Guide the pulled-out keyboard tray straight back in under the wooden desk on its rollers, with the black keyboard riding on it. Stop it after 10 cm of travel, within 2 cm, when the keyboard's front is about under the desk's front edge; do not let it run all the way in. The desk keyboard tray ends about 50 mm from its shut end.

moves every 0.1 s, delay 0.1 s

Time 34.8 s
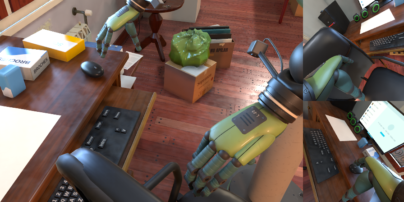C539 R477609448500600499406500467096t515488623i521606624m504606625r487607622l472604602e548558528 L529598327499600499594501533096t515512623i521394624m504394625r487393622l472396602e629588331

hold
L500503506500501500500
L499507514500503500500
L499512524500504500500
L499516534500506500500
L498520540500507500500
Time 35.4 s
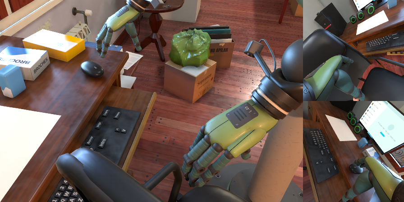C539 R477609448500600499406500467096t515488623i521606624m504606625r487607622l472604602e548558528 L528603337500600499596501527096t515512623i521394624m504394625r487393622l472396602e629590334

L497522544500508500500
L497523545500508500500
L498524545501508500500
L498524544501508500500
L497525545500508500500
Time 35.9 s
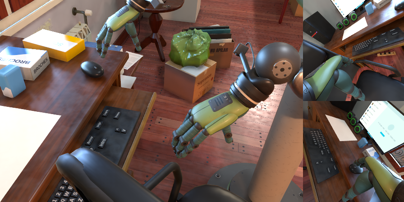C539 R477609448500600499406500467096t515488623i521606624m504606625r487607622l472604602e548558528 L527616361500600500599500513096t515512623i521394624m504394625r487393622l472396602e629596342

L496525545500509500500
L497526544500509500500
L497527544501508500500
L496526543501508501500
L496528543500508500500
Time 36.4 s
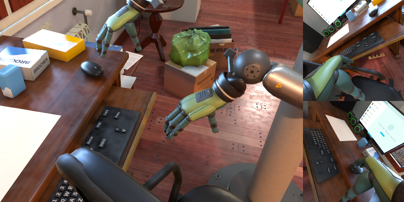C539 R477609448500600499406500467096t515488623i521606624m504606625r487607622l472604602e548558528 L525629383500600500600500498096t515512623i521394624m504394625r487393622l472396602e626601350

L496529541500508500500
L495530540501508500500
L494531539501508500500
L493533538500509501500
L493536535500509501500
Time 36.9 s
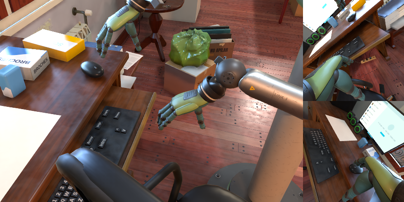C539 R477609448500600499406500467096t515488623i521606624m504606625r487607622l472604602e548558528 L522646406500600500598500483096t515512623i521394624m504394625r487393622l472396602e622606362

L492537530500506500500
L492534523501503500500
L493527514
L495519506500501500500
L497511503
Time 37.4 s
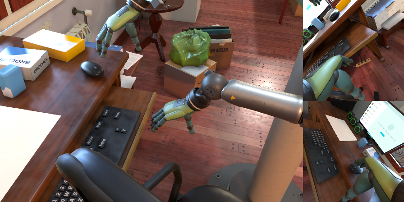C539 R477609448500600499406500467096t515488623i521606624m504606625r487607622l472604602e548558528 L518665419500600500597500474096t515512623i521394624m504394625r487393622l472396602e616609372

L498504501
L499501500
L500500499
hold
hold
L496500501
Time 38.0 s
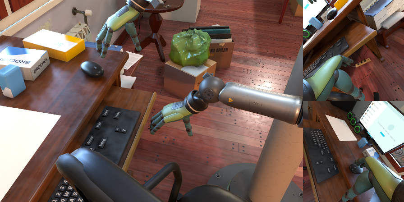C539 R477609448500600499406500467096t515488623i521606624m504606625r487607622l472604602e548558528 L518666419500600500597500474096t515512623i521394624m504394625r487393622l472396602e616609372

L491500502
L489500503
L489500504
L487499504e484498499
L484500504e479496495
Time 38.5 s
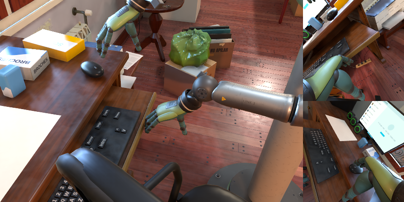C539 R477609448500600499406500467096t515488623i521606624m504606625r487607622l472604602e548558528 L512666420501600500597499474096t515512623i521394624m504397626r487393622l472396602e610609374

L478500505e476495499
L474500506m500493499e474496506
L472500507500500500500m499492498e470494506
L471499508m499491498e468491503
L472499507m499490498e470491505
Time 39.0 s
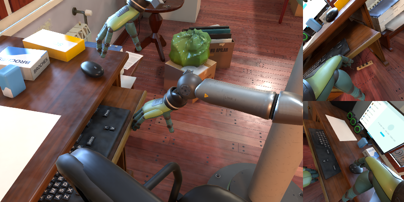C539 R477609448500600499406500467096t515488623i521606624m504606625r487607622l472604602e548558528 L500666424500600500597500474096t515512623i521394624m504399626r487393622l472396602e596605375

L474499506m500489497
L479499505m499489497
L483499504m499489497
L487498503m499489497
L490498502m499489497
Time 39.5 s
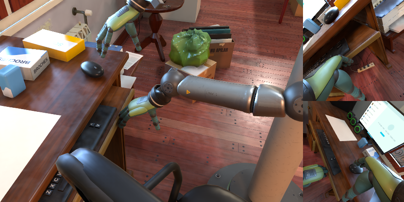C539 R477609448500600499406500467096t515488623i521606624m504606625r487607622l472604602e548558528 L490666426501600500597499474096t515512623i521394624m504396626r487393622l472396602e587603379

Lm499489497
hold
Lm499489497
hold
L499498500
L507496498
L517492495
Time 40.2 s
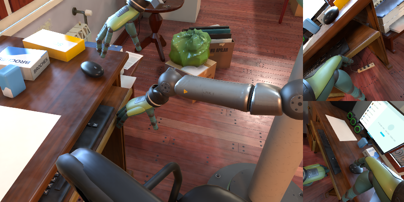C539 R477609448500600499406500467096t515488623i521606624m504606625r487607622l472604602e548558528 L491666426500600500597500474096t515512623i521394624m504388624r487393622l472396602e587603379

L527485493m499497499
L531476492m500507502
L527467492m501509502
L521463494
L514467496
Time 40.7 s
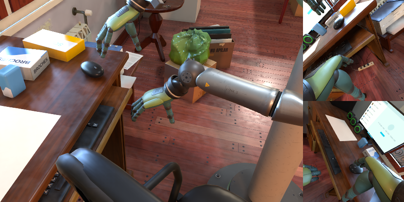C539 R477609448500600499406500467096t515488623i521606624m504606625r487607622l472604602e548558528 L504653422499600500597501474096t515512623i521394624m504392625r487393622l472396602e598605371

L509476498
L504488499
hold
hold
hold
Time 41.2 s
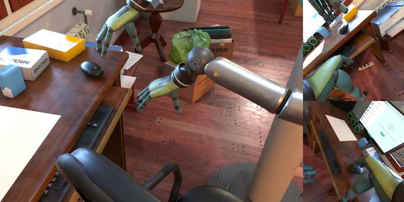C539 R477609448500600499406500467096t515488623i521606624m504606625r487607622l472604602e548558528 L507645422500600500597500474096t515512623i521394624m504393625r487393622l472396602e600605367

hold
hold
hold
hold
hold
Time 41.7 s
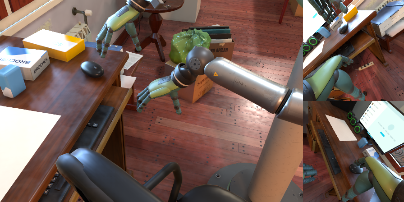C539 R477609448500600499406500467096t515488623i521606624m504606625r487607622l472604602e548558528 L507645422500600500597500474096t515512623i521394624m504393625r487393622l472396602e600605367

hold
hold
hold
hold
hold
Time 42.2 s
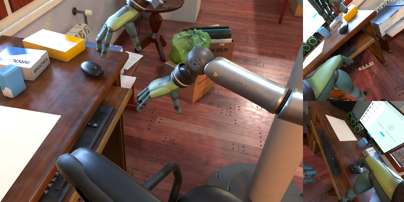C539 R477609448500600499406500467096t515488623i521606624m504606625r487607622l472604602e548558528 L507645422500600500597500474096t515512623i521394624m504393625r487393622l472396602e600605367

done
